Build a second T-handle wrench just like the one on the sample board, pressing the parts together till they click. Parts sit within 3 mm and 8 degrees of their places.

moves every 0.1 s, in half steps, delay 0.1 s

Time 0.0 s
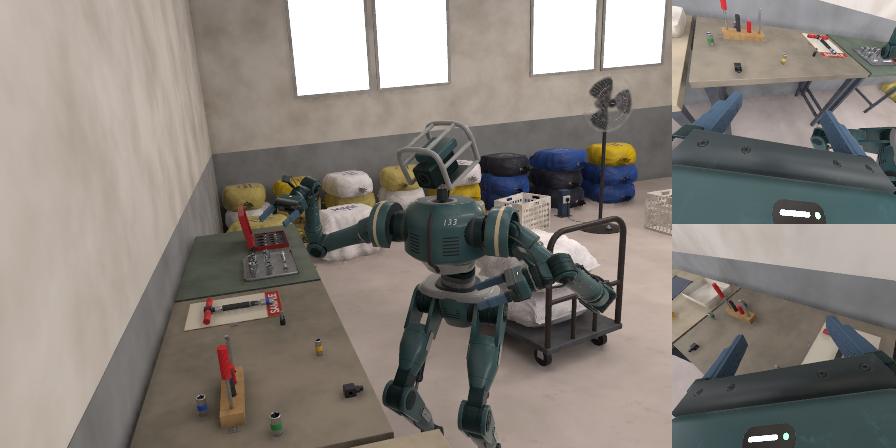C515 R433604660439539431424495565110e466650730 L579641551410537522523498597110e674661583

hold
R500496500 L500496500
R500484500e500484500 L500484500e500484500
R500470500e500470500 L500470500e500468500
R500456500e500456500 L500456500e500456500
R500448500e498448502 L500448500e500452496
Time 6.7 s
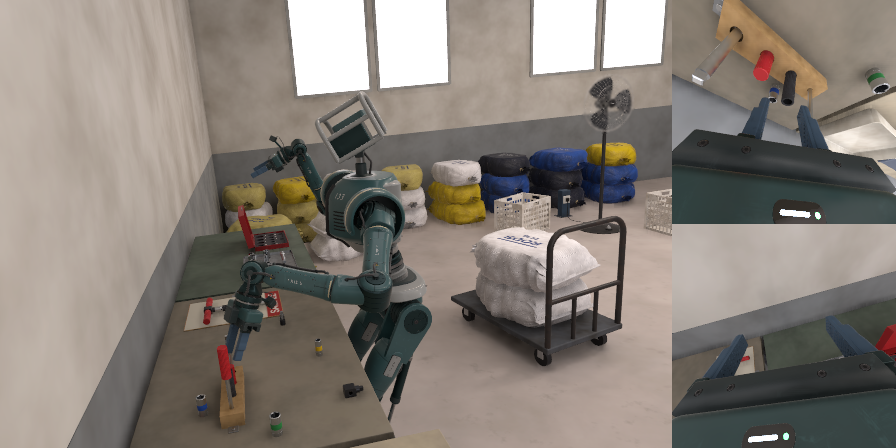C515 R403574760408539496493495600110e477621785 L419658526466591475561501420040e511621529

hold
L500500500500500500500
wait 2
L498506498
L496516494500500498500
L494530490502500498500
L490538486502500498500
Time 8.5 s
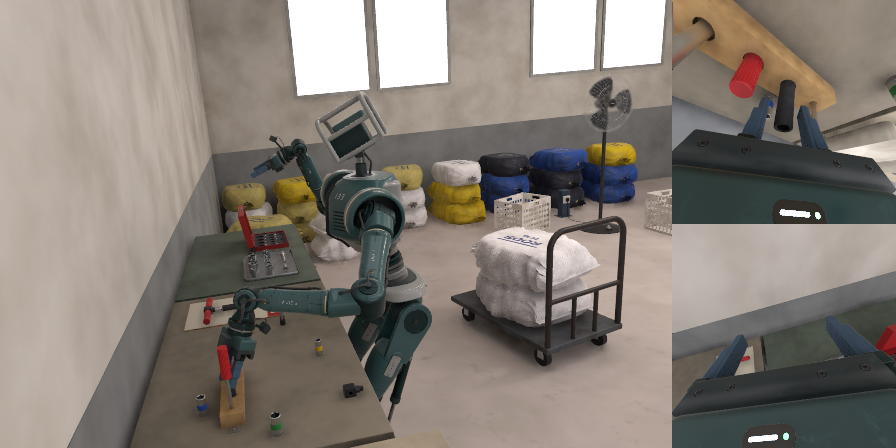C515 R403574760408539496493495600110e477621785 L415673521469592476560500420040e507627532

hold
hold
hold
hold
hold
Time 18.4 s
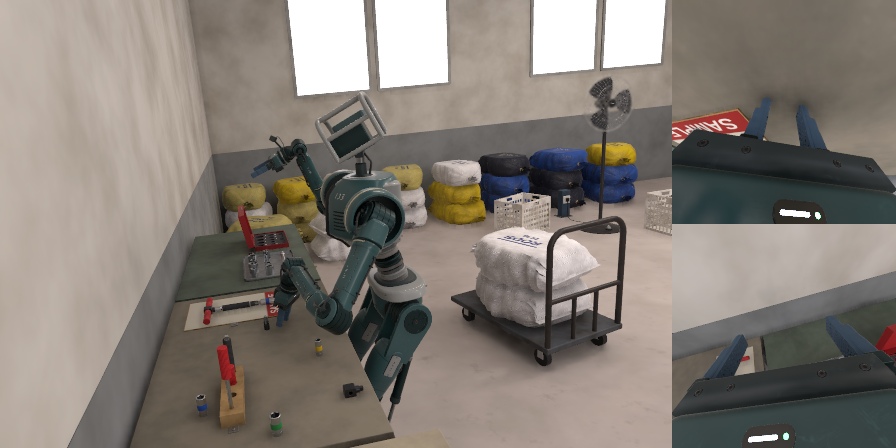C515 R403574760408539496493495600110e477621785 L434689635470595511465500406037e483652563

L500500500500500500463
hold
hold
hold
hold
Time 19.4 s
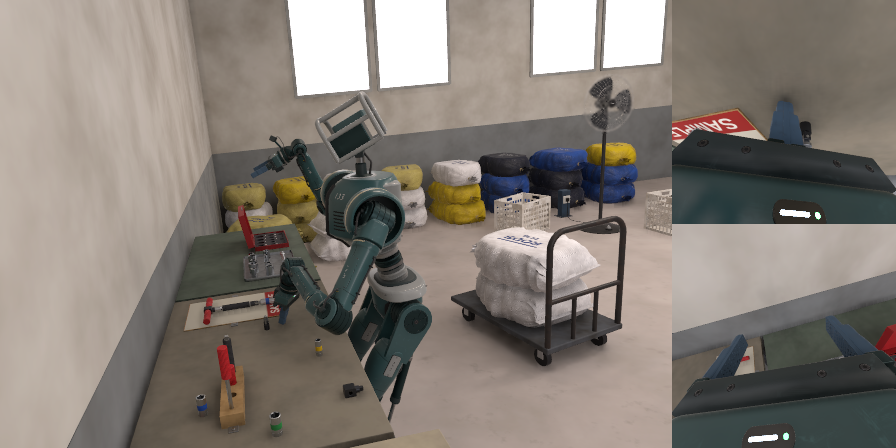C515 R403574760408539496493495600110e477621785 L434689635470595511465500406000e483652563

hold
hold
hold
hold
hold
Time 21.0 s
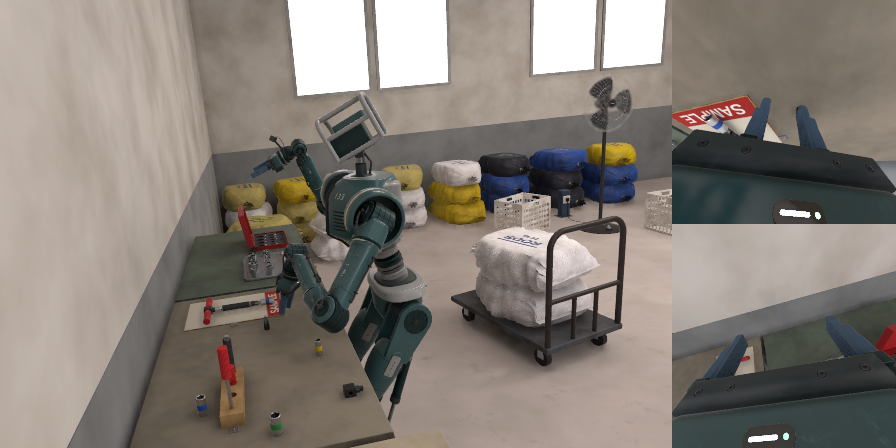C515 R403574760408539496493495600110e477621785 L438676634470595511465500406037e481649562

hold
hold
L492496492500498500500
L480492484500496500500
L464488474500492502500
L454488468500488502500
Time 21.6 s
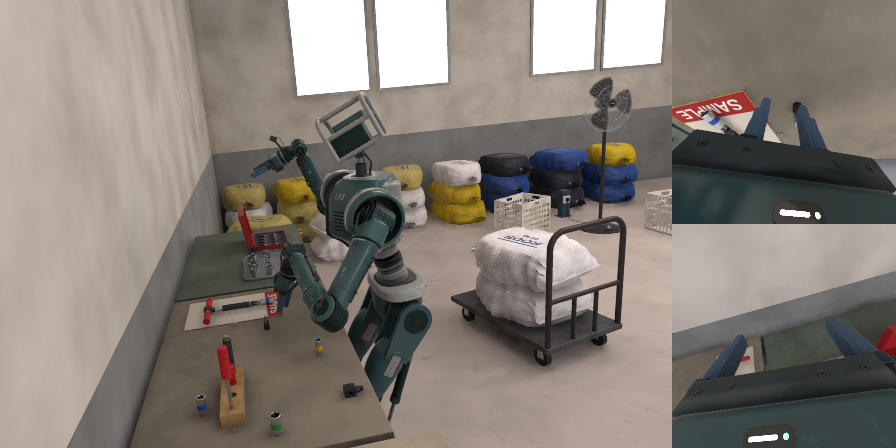C515 R403574760408539496493495600110e477621785 L436675632470595511467500406037e480649561

L454498470500488500500
L462508476500490500500
L476512488
L488510496
hold
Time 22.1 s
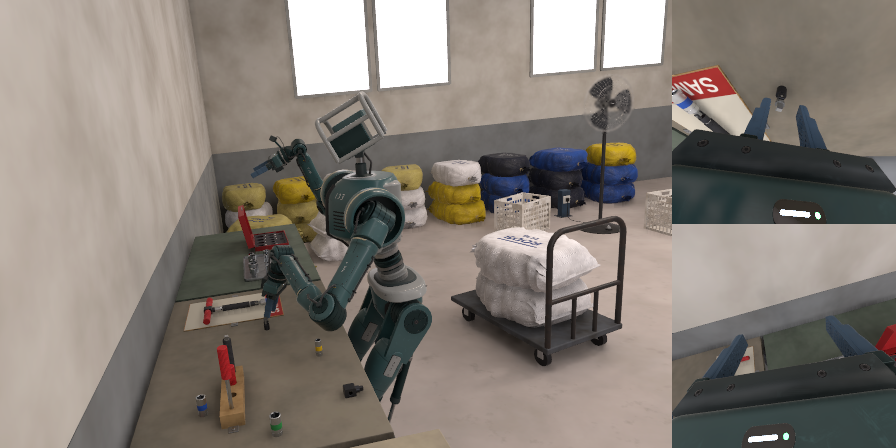C515 R403574760408539496493495600110e477621785 L426675626469595508475500403037e479647560

hold
hold
L498506502
L494514504
L490526506
L488536506500500502500e504504502
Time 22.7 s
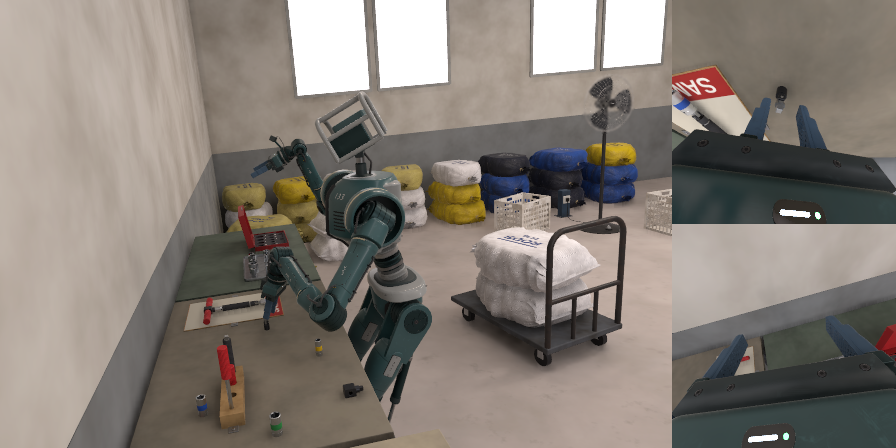C515 R403574760408539496493495600110e477621785 L425677626469595508475500403037e479647560

L486540506
L484538506
L486534506
L490526504
L494516502
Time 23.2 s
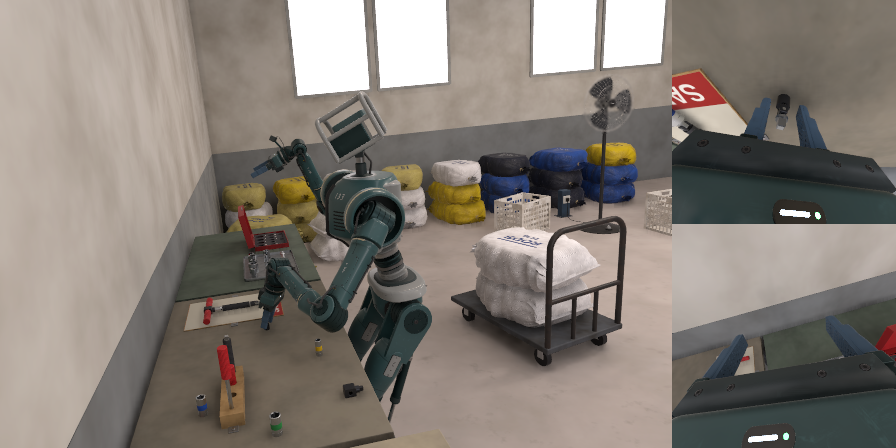C515 R403574760408539496493495600110e477621785 L422687628468594508475500403037e480649562

L498510500
L498506500
hold
hold
L500498500500500500463
hold
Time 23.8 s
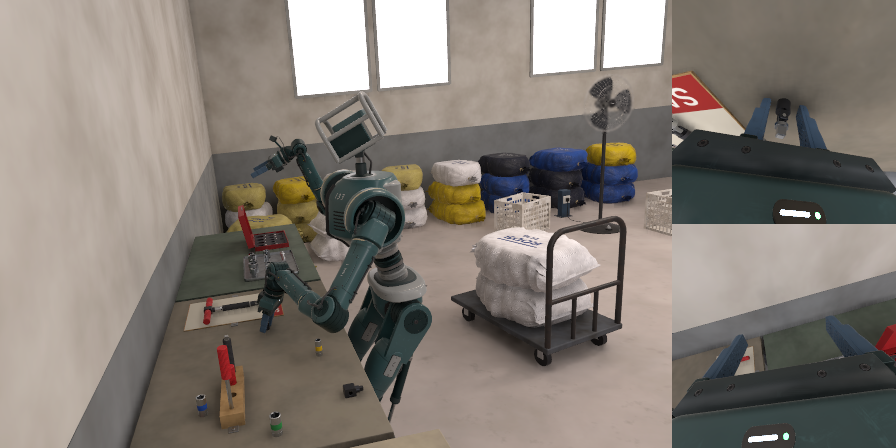C515 R403574760408539496493495600110e477621785 L421690628468594508475500403037e481650563

hold
hold
hold
hold
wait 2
L500488500
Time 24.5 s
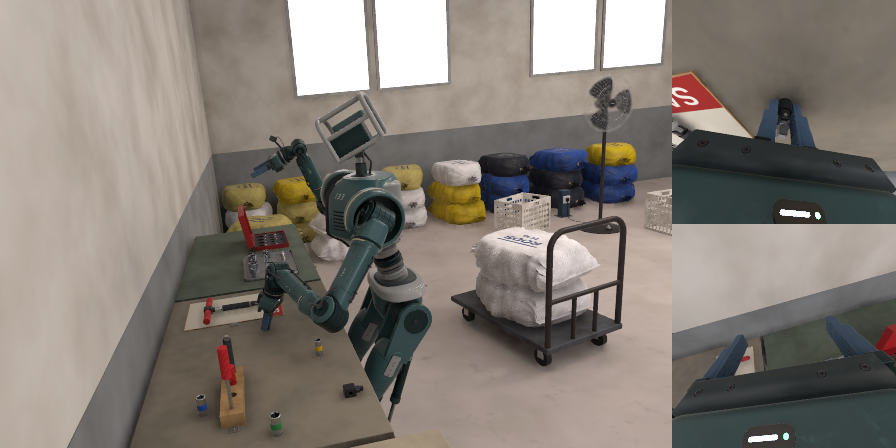C515 R403574760408539496493495600110e477621785 L421689628468594508475500403018e480649563

L500472496
L498450482502498500500
L496434462502494500500
L494426436502488500500
L489428414500484502500
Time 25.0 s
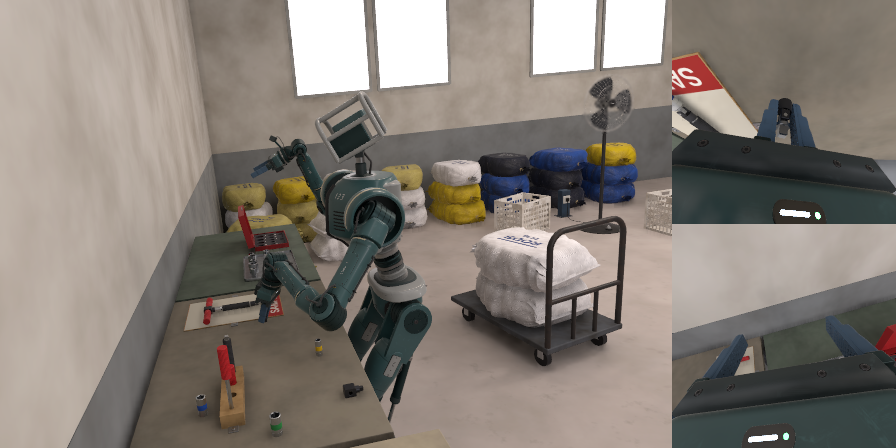C515 R403574760408539496493495600110e477621785 L420678623467594508477501403018e479646560

L485434398500482502500
L485442392502482500500
L483444388502484500500
L483446386500484500500
L481448386500484500500
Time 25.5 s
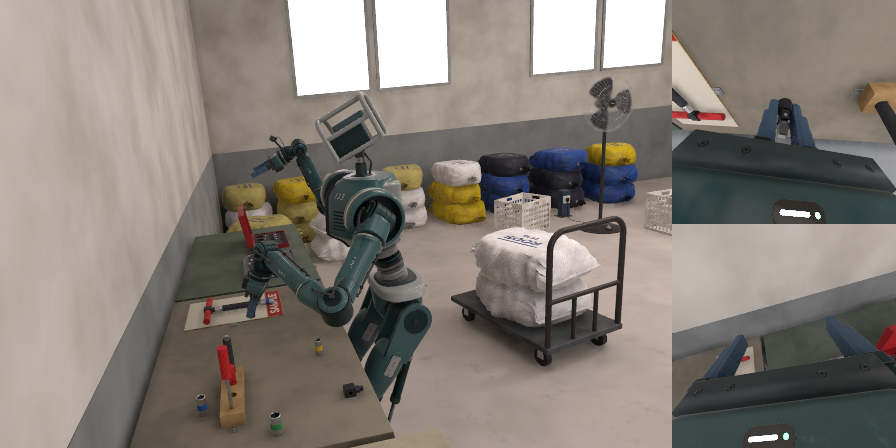C515 R403574760408539496493495600110e477621785 L416661595466594504493502400018e486636546

L481450386500484500500e530454458
L481450386500484498500
L483454386500484498500
L483460388498484498500
L483470394496482498500
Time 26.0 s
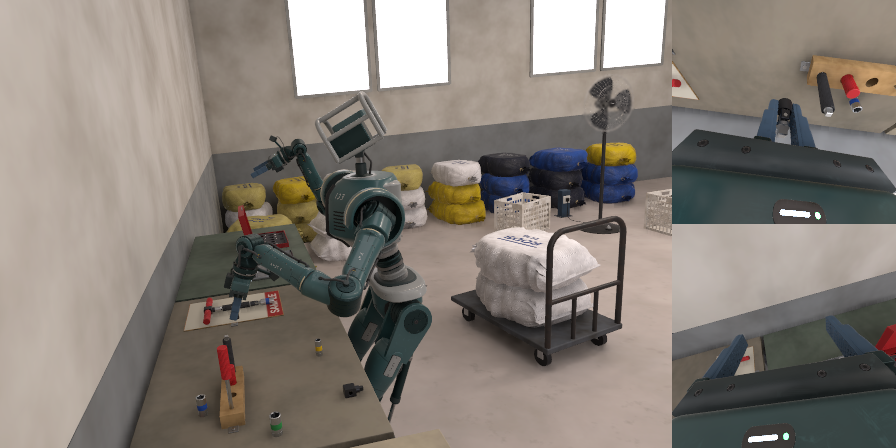C515 R403574760408539496493495600110e477621785 L412649565467594500508503400018e492625536

L485488418496484498500
L490508446498490498500
L496516474498494500500
L498516490
L500510500
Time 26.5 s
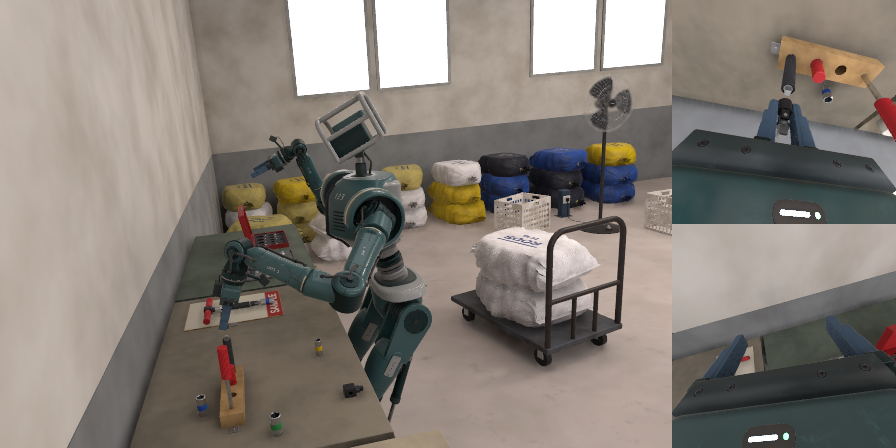C515 R403574760408539496493495600110e477621785 L409648549468595495518500402018e494622533

hold
hold
L500500500
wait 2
L500502500500496500500
L500504500500492500500
L502506500500488498500
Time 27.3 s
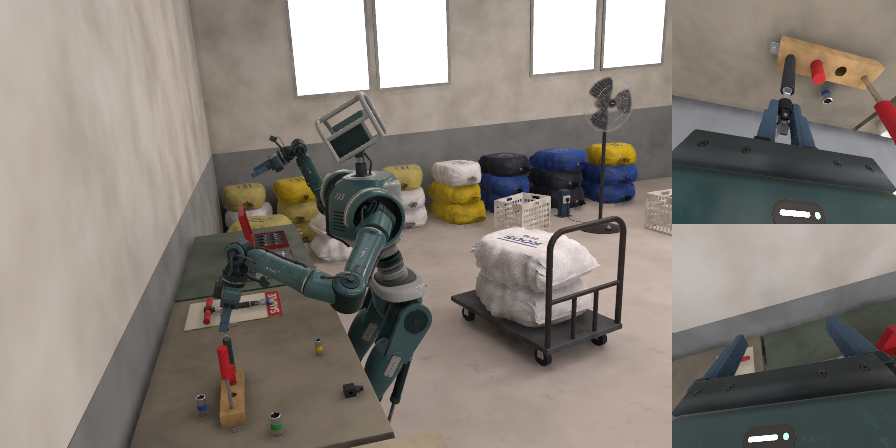C515 R403574760408539496493495600110e477621785 L409649549468595494520500402018e495622533

L502510498500486498500
L500512498500486500500
L500516500500490500500
L500514500500498500500
L500512500500506500500
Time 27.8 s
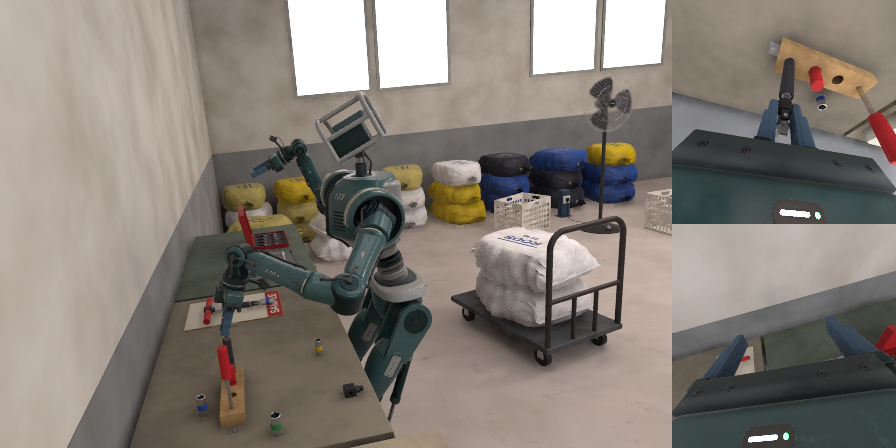C515 R403574760408539496493495600110e477621785 L409653549470595491529500404018e494624534

L500508500500504500500
L500508500500498500500
L500508500500490500500
L500508500500484500500
L500508500500484500500
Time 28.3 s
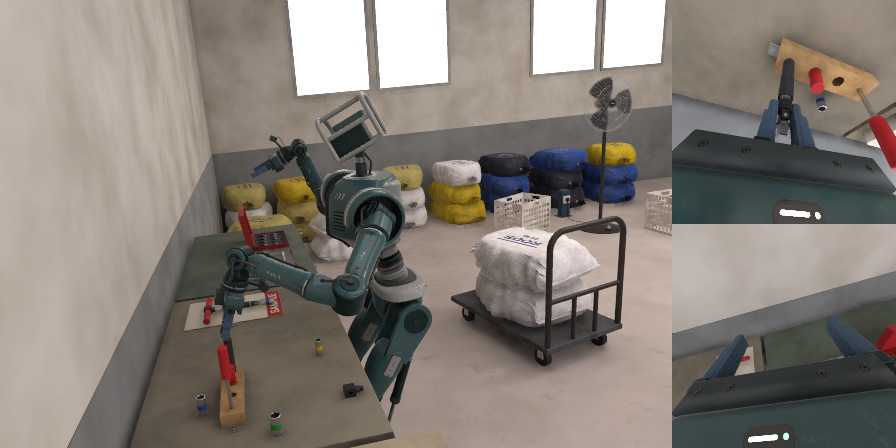C515 R403574760408539496493495600110e477621785 L409654549469595490532500405018e495624534

L500508500500488498500
hold
hold
L500512500
L500518500
L500526500
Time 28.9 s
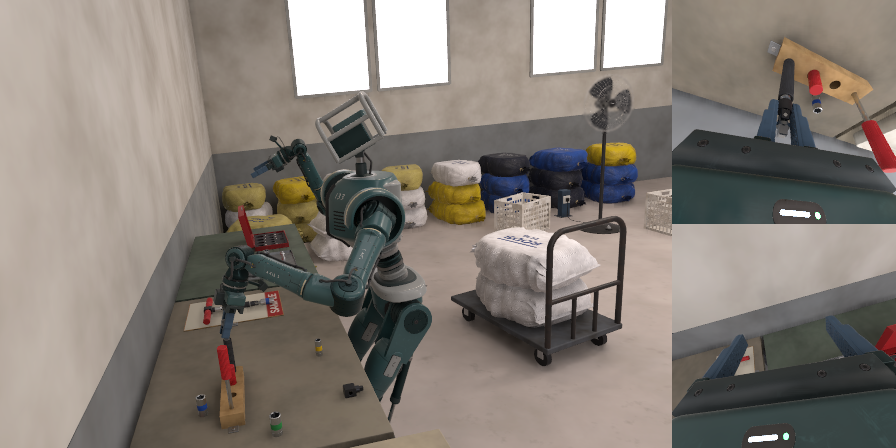C515 R403574760408539496493495600110e477621785 L409654549470595487538499408018e494625535

L500536500
L500542500502500498500
L502552500
L502550500
L502548500
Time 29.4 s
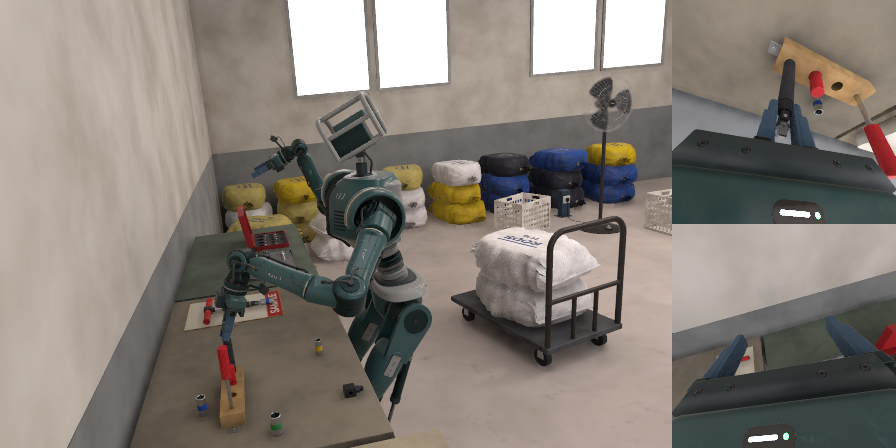C515 R404574760408539496493495600110e477621785 L409656549468594487538500408018e495626535

L500550500
hold
hold
L502542500
L502534500
L502518500
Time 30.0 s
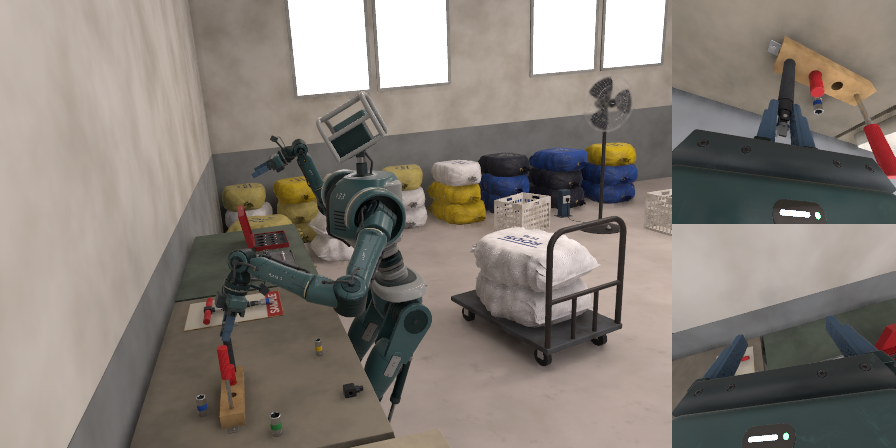C515 R404574760408539496493495600110e477621785 L409656549468594487538500408018e495626535

L502504502
L502492502
L502482502
L500478500
L500484500
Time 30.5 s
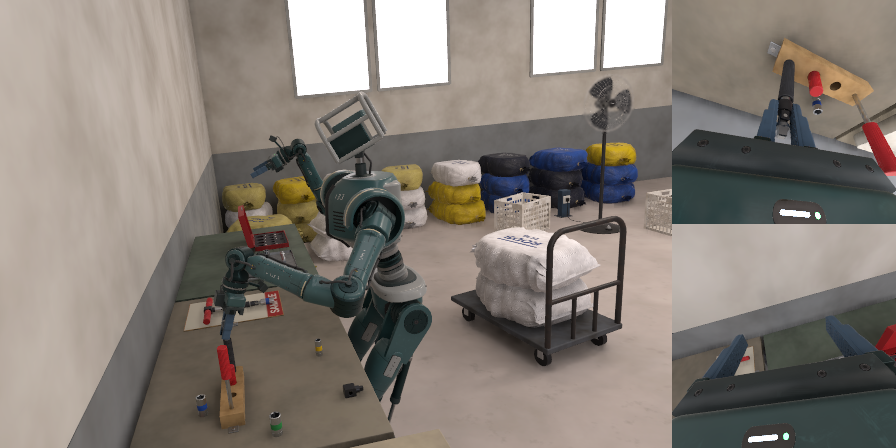C515 R403574760408539496493495600110e477621785 L409654549470595488538500408018e494625535

hold
hold
hold
L500504500
L500510500
L500514500
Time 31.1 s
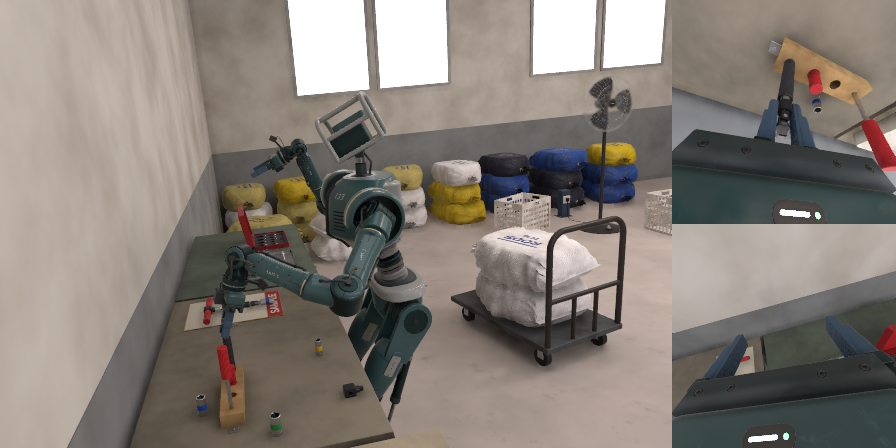C515 R403574760408539496493495600110e477621785 L409654549471595488538500408018e493625535

L500514500500500500521
hold
hold
hold
hold
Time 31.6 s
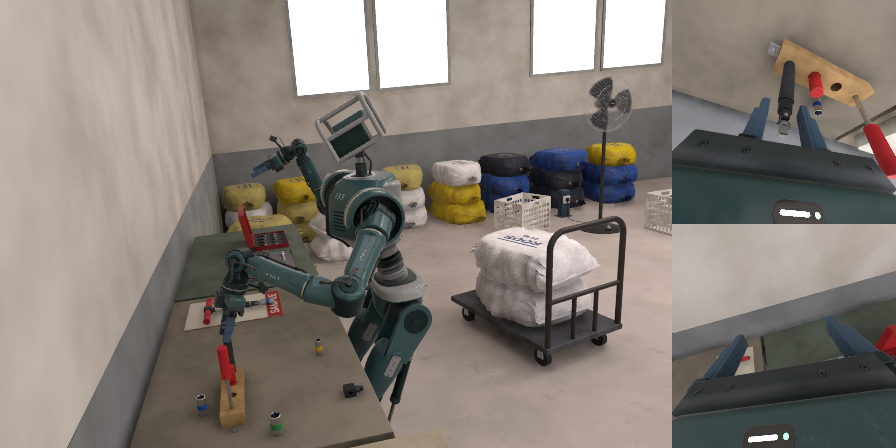C515 R403574760408539496493495600110e477621785 L409656549470595488538500408039e494625535

hold
hold
hold
hold
hold
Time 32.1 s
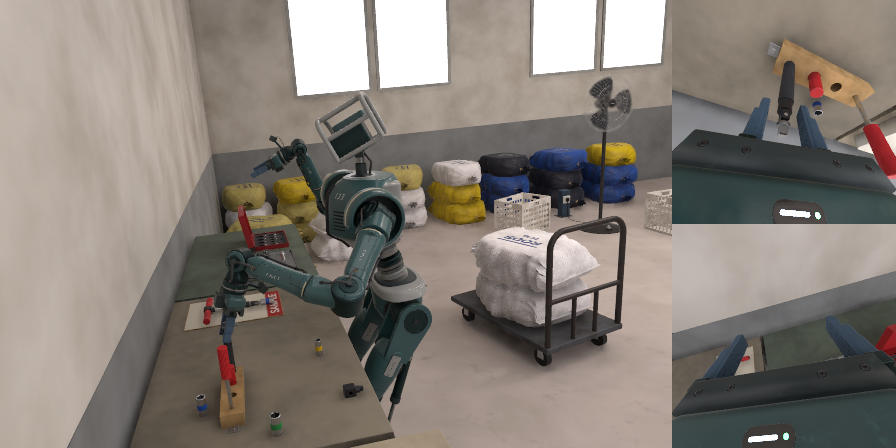C515 R403574760408539496493495600110e477621785 L409656549471595488538500408039e494626535

L504490502500500500503
L508478504
L512456506
L514442506
L502434498500494502500
L484440486500486502500
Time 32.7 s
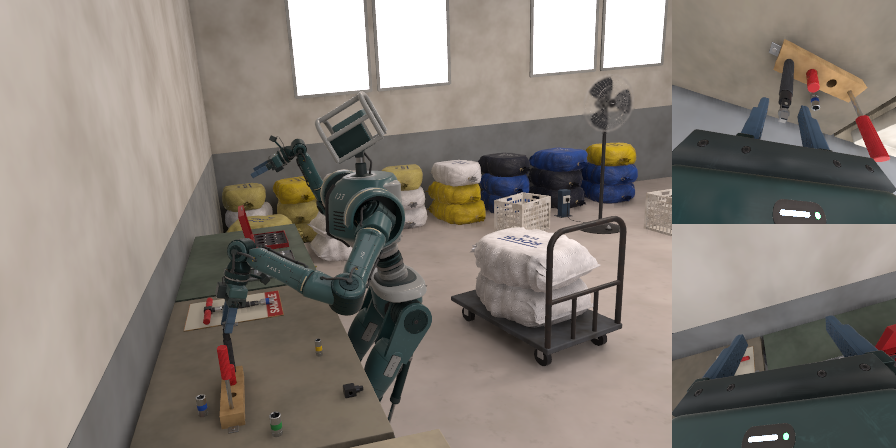C515 R403574760408539496493495600110e477621785 L411648550470595488538500408042e494623534

L458466466500474504500
L438494450498458508500e454492518
L434520440500444508500e454498522
L440536438502434508500
L454550440504426506500
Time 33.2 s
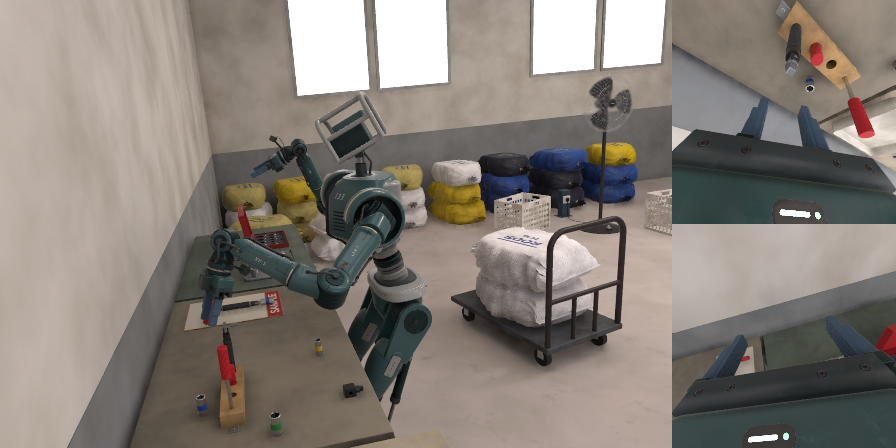C515 R403574760408539496493495600110e477621785 L400641540471593479563502423042e483620538

L468556446504422502500
L484562452506420498500
L496568456506420494500
L508574458504430494500
L516576462502446494500
